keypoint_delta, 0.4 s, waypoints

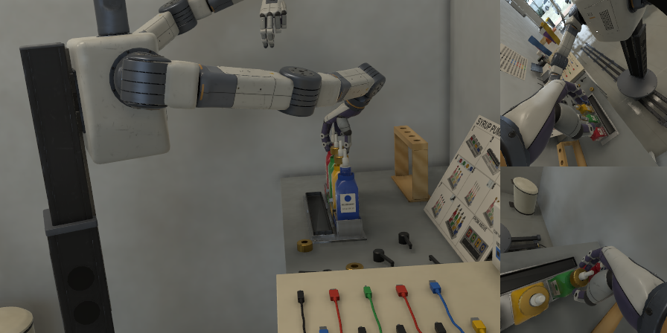R 217 397 1609, 0 100 0, -63 0 78, 46, tips 15 16 124, 24 77 125, 6 77 125, -10 41 66, -22 39 60. L 51 94 1746, 0 100 0, 15 0 99, 50, tips 15 -14 124, 24 -79 125, 6 -79 125, -10 -40 66, -22 -39 59. Base. Camera 587, -2 26 97, 100 9 0

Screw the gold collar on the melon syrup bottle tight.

R501499500488501511513501489t500512500i500488500m500488500r500500500l500500500 L499500500503500504502501495t500500500i500500500m500499500r500500500l500500500 B500500500
